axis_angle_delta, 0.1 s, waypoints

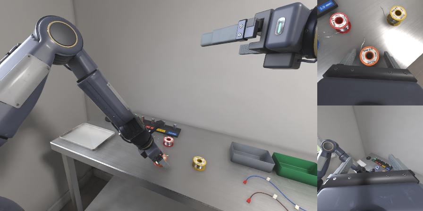R 344 -207 479, 70 70 -15, 69 -72 -8, 110. L 491 -70 22, 39 -44 -81, -75 -66 0, 84. Camera 5 -155 468, 90 21 -38, 26 -96 8

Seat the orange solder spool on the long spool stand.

right position: -0.1 0.0 0.0; rotation: -0.39 -0.92 0.10 0.1
left position: 0.1 0.0 -0.1; rotation: -0.76 0.59 0.28 0.1; gripper: 2.7
